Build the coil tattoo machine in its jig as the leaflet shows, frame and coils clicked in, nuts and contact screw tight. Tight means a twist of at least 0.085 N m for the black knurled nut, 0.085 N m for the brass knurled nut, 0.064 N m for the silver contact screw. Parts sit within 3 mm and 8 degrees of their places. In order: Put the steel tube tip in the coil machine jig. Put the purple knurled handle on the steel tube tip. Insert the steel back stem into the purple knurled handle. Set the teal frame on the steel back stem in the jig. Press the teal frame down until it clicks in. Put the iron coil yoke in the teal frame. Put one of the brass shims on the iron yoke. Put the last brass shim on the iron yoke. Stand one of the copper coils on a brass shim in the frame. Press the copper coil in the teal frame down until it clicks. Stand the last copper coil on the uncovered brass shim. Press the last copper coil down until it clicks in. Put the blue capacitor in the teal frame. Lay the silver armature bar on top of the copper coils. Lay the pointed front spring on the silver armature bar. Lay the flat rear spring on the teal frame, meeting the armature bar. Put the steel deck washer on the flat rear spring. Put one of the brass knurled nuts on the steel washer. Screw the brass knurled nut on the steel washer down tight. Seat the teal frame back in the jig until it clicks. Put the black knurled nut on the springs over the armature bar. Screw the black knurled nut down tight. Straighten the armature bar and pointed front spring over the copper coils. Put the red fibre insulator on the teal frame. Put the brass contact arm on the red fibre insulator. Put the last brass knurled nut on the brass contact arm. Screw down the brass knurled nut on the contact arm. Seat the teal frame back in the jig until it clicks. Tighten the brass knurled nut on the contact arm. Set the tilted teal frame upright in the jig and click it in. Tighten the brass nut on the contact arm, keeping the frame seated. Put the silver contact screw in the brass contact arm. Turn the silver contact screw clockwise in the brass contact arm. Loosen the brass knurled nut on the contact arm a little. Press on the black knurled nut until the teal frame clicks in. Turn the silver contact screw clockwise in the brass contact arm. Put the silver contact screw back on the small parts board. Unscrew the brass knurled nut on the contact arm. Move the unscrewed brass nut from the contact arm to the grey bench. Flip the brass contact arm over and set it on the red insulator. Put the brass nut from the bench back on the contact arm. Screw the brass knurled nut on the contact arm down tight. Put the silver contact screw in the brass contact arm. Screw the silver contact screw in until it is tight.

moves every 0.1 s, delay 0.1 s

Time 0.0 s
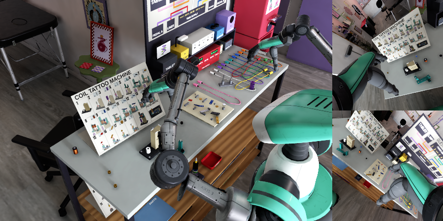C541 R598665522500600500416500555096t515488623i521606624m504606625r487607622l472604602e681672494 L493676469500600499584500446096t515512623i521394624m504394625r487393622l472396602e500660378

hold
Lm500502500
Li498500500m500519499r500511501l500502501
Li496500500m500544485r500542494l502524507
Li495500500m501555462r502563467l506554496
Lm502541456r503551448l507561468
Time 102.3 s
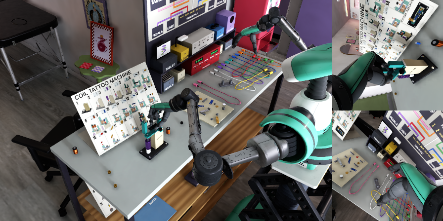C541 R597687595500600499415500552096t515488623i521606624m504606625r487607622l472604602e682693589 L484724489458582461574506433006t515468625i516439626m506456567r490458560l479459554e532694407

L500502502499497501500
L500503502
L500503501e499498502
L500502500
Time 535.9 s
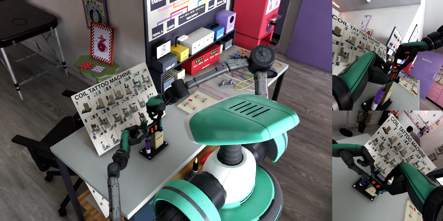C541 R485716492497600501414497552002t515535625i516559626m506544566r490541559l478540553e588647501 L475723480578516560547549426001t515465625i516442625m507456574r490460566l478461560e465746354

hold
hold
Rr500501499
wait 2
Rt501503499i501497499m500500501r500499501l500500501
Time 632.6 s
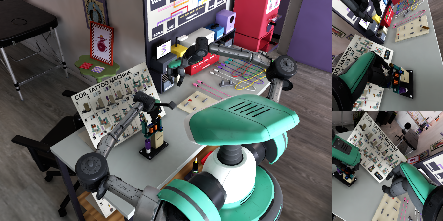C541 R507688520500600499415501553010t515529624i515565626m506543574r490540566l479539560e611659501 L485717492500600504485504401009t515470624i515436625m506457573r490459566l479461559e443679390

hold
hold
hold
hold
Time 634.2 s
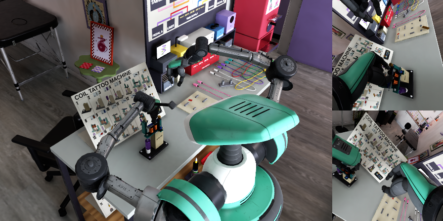C541 R507688520500600499415501553010t515529624i515565626m506543574r490540566l479539560e611659501 L485717492500600504485504401009t515470624i515436625m506456574r490460566l479461560e443679390

L500499500500492500500t501493498i501506498m500500498r500500499l500500499
L500499500500490500500t501500500i500501500m499500500r499500500l500501500
L500499500500489500500t500502500m500500501r500500501l500501500
L500499500500488500500t500503501i499497501m500500501r500500501l500500501
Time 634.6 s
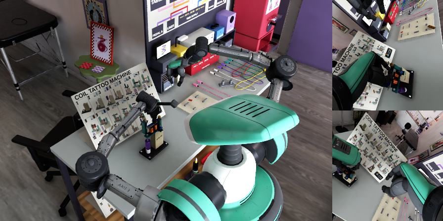C541 R507688520500600499415501553010t515529624i515565626m506543574r490540566l479539560e611659501 L484716492499600504496504400005t515468624i516439625m506456574r490460566l479461559e443678391

L501500499500487500500
L501500499500488500500
L500500500500488500500
L500499500500488500500
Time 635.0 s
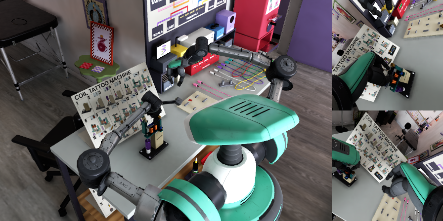C541 R507688520500600499415501553010t515529624i515565626m506543574r490540566l479539560e611659501 L485716491499600504515504401009t515470625i515437625m506456574r490460566l479461560e445676392

L500500500500488500500
L500500500500488500500
L500500500500488500500e505493506
L500499500500488500500
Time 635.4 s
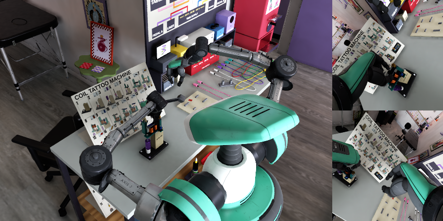C541 R507688520500600499415501553010t515529624i515565626m506543574r490540566l479539560e611659501 L484716492499600504530504405009t515470625i515437625m506456574r490460566l479461560e446675394

L500499499500488500500
L501500499500488500500
L500500500500488500500
L500500500500488500500
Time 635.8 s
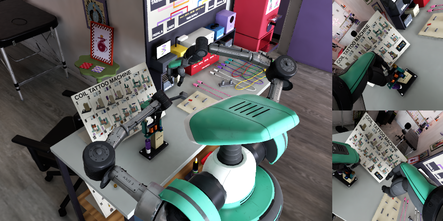C541 R507688520500600499415501553010t515529624i515565626m506543574r490540566l479539560e611659501 L485716491498600504545504411009t515470625i515437625m506456574r490460566l479461560e448672396

L500500500500488500500
L500500500500487500500
L500500500499488500500
L500500500499488500500e508493508
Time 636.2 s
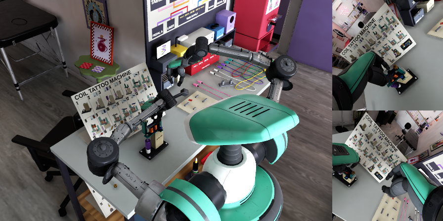C541 R507688520500600499415501553010t515529624i515565626m506543574r490540566l479539560e611659501 L484716491498600503562504421009t515470625i515437625m506456574r490460566l479461560e451671400

L501500500500488500500
L500499500500488500500
L500500500500488500500
L500500500500488500500
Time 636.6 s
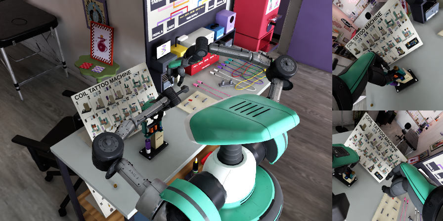C541 R507688520500600499415501553010t515529624i515565626m506543574r490540566l479539560e611658501 L484716491497600502572504431009t515470625i515437625m506456574r490460566l479461560e453669403

L500500500500488500500
L500499499500490500500
L500499499500492500500
L500500500500495501500
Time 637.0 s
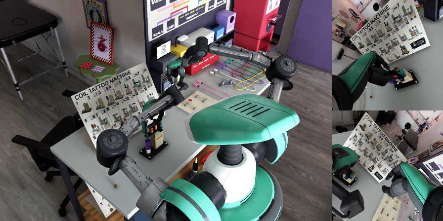C541 R507688520500600499415501553010t515529624i515565626m506543574r490540566l479539560e611658501 L484716491497600502582504443009t515470625i515437625m506456574r490460566l479461560e456669406

hold
hold
hold
Lt500493500i501504500
hold
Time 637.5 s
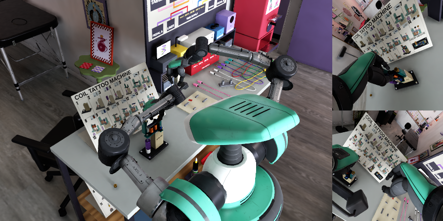C541 R507688520500600499415501553010t515529624i515565626m506543574r490540566l479539560e611658501 L484716492496600502584504446009t515470625i515437625m506456574r490460566l479461560e457669407

Lt500494500i501505500
Lt500499499i500505500
Lt500495498i500502499l500500499
Lt500491497i500506498m500500498r500500498l500500498
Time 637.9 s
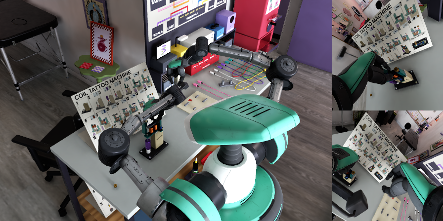C541 R507688520500600499415501553010t515529624i515565626m506543574r490540566l479539560e611658501 L484716492496600502584504446003t515467625i516440626m506456574r490460566l479461560e457669407

Lt501488497i501507497m500500497r500500497l501500497
L500499499m500500497r500500497
Lm500500497r500500497l501499497
Lt500490497m500500497r500500497
Li501508497m500500497r500500497l501500498
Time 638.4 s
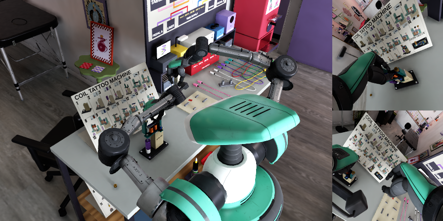C541 R507688520500600499415501553010t515529624i515565626m506543574r490540566l479539560e611658501 L484716491496600502584504446002t516465625i516441625m506456571r490460563l479461557e457669407

Lm500500497r500500497l500500498
hold
Li501508498m500500497r500499497l500500498
hold
Lt500487496i502511497m500500497l500499498
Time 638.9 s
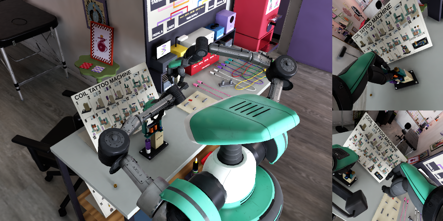C541 R507688520500600499415501553010t515529624i515565626m506543574r490540566l479539560e611658501 L484716491496600502584504446002t515465625i516441625m507456566r490460558l479460553e457669407

Lt502476491i504521491m500500499r499498499l500499499
L500500500t504465483i507532483m500500499l500499500
Lt504464482i506533482l500499500
Lm500499499r500499499l500499499
hold
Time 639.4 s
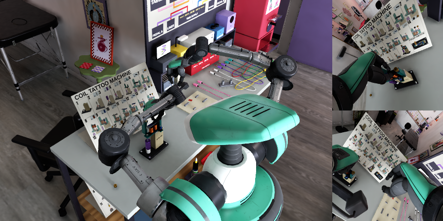C541 R507688520500600499415501553010t515529624i515565626m506543574r490540566l479539560e611658501 L485717492496600502584504445000t515463624i516442625m507456564r490458557l478459552e457669407

L499499498m500499499
hold
hold
hold
L500499499
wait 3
Lt503478491i504521491
Lt500496499i500504499
Lt500501500i501499500
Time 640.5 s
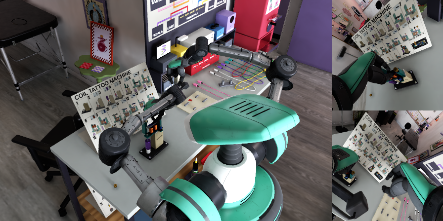C541 R507688520500600499415501553010t515529624i515565626m506543574r490540566l479539560e611658501 L485716492496600502584504446001t514464624i516441625m507455563r490457556l478458551e458669407

Lt500501500
Lt500501499i500499499
L500500500t500502500i500499500
Lt500506500i499496500m500501503r500501502l500501502
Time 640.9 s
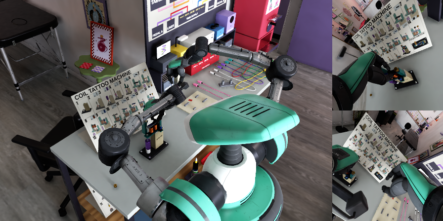C541 R507688520500600499415501553010t515529624i515565626m506543574r490540566l479539560e611658501 L485716491496600502584504446005t515466624i516439625m507455563r490457556l478458551e458669407

Lt500505500i499495500m500500504r500503504l501502503
Lt500503500i499497500m500501507r500502506l501502505
Li500501500m500500504r500501504l500501503
Li500502500m500502505l500500502
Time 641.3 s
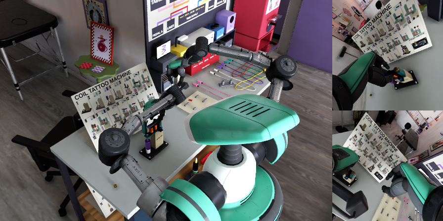C541 R507688520500600499415501553010t515529624i515565626m506543574r490540566l479539560e611658501 L485716492496600502584504446011t514471624i515434625m507456569r490460561l479461555e458669407

Lm500501504r500500502l500500502
Lr500500502
Lm499500502r500500502
Lr500500502l501500502
Lt501498500i500501500r500500502
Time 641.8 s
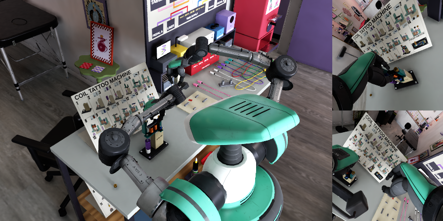C541 R507688520500600499415501553010t515529624i515565626m506543574r490540566l479539560e611658501 L485716492496600502584504446010t514471624i515436625m506457574r490460565l478461558e458669407

L500500499t501494499i500504499
L499500498t501499500i500501500
Lt500494499i500505499
L499499499t500501500i500499500
L500499499
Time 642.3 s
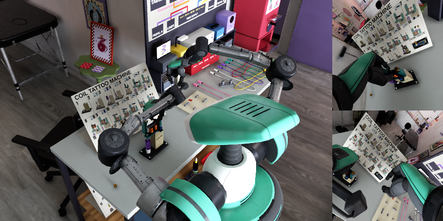C541 R507688520500600499415501553010t515529624i515565626m506543574r490540566l479539560e611658501 L484716491496600502584504446005t515467624i516438625m506457574r490460566l479461559e457669407

Li500498501
hold
L500500500
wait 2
Lt500499501i500503500
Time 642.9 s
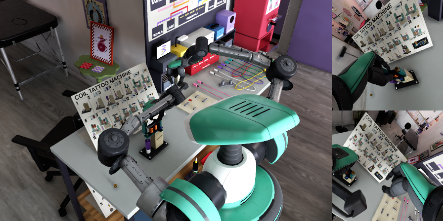C541 R507688520500600499415501553010t515529624i515565626m506543574r490540566l479539560e611658501 L484716491496600502584504446007t515468624i516437626m506457574r490460566l479461559e457669407

Lt500496501i500506500
Lt500495500i500506500
Lt500494500i500505500
L501500500t500496499i501505499
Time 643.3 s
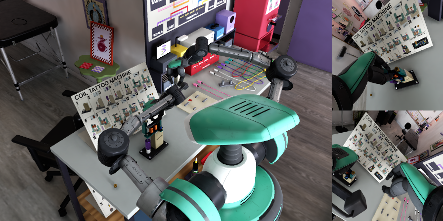C541 R507688520500600499415501553010t515529624i515565626m506543574r490540566l479539560e611658501 L484716491496600502584504446003t515466625i515440626m506457574r490460566l479461559e457669407

Lt501492498i502509497m500500498r500500499l500500499
Lt501490496i502512495m501500497r500500497l500500497
Li502511496
Lm500500497r500500497
Lm500500497r500500497l501499498
Lm500500497l501499498
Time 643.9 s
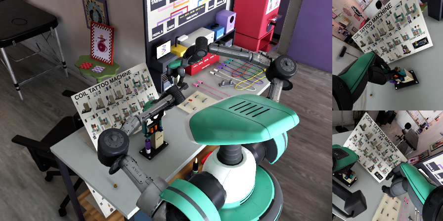C541 R507688520500600499415501553010t515529624i515565626m506543574r490540566l479539560e611658501 L484717491496600502584504446001t514465624i516441626m507457571r490460563l479461556e457669407

Lt502491498m500500497r500500497l501499498
Lm500500497l500500498
Lm500500497r500499497l500500498
hold
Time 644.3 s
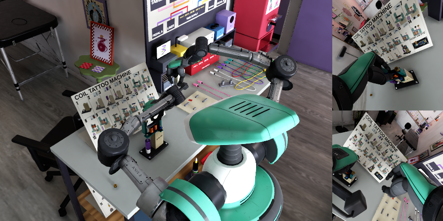C541 R507688520500600499415501553010t515529624i515565626m506543574r490540566l479539560e611658501 L484717491496600502584504446001t514465625i516441626m507457566r490460559l479460553e457669407

Lm500500497r500499498l500499498
hold
hold
Lt502494498i501506498m500499500
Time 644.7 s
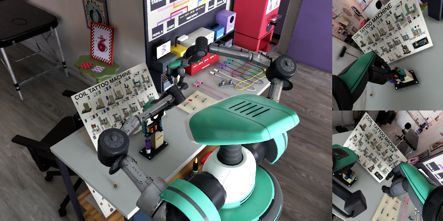C541 R507688520500600499415501553010t515529624i515565626m506543574r490540566l479539560e611658501 L484717491496600502584504446001t515465625i516441626m507456563r490459557l478459551e457669407

Lt500499500i500501500m500500501l500500501
Lt500501500i500499500
Lt500502500i500499500
Lt500502500i500499500
Lt500503500i500498500
Lt500504500i499496499m500500502r500500502l501501502
Li499497499m500502504r500500504l501502503
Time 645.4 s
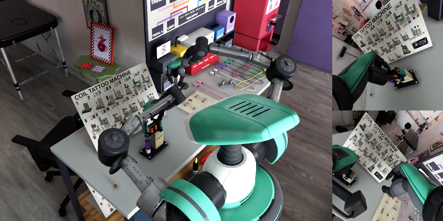C541 R507688520500600499415501553010t515529624i515565626m506543574r490540566l479539560e611658501 L484717491496600502584504446007t514469625i516437626m507456565r490459557l478459553e457669407

Lm500500507r500501503l500501502
Lr500501506l500500502
Li500501500m500500503l500500502
Lm500500502
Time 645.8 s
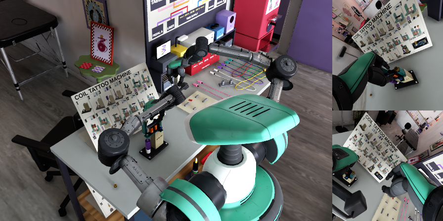C541 R507688520500600499415501553010t515529624i515565626m506543574r490540566l479539560e611658501 L484717491496600502584504446010t514470625i515435625m507457571r490460563l478460555e457669407

Lm499500502r500500502l500500502
hold
Lm500499502l500500502
Lt501497500i500502500l501501502
Lt500494500i500505500
Li500505500
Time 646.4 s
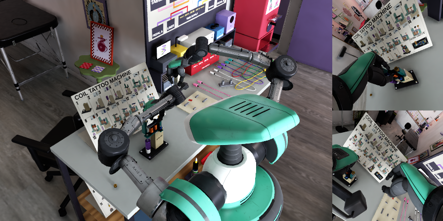C541 R507688520500600499415501553010t515529624i515565626m506543574r490540566l479539560e611658501 L484717491496600502584504446008t515469625i515437626m507456574r490460566l479461559e457669407

Lt500494500i500505500
Li500501500
Lt501491497i501510497m500500499r500500499l500500499
Lt503481492i504520492m500500497r500500497l500500498
Lt504472487i506529486l500500497
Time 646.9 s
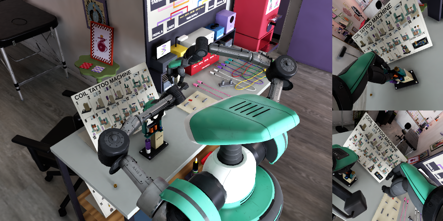C541 R507688520500600499415501553010t515529624i515565626m506543574r490540566l479539560e611658501 L484716491496600502584504446001t515464625i515440626m507456574r490460565l479461559e457669407

Lm500500497r500500497
L501499501500500499500m500500497r500500497l501499497
L501499501i505527487m500500497r500500497
Lm500500497r500500497l501499498
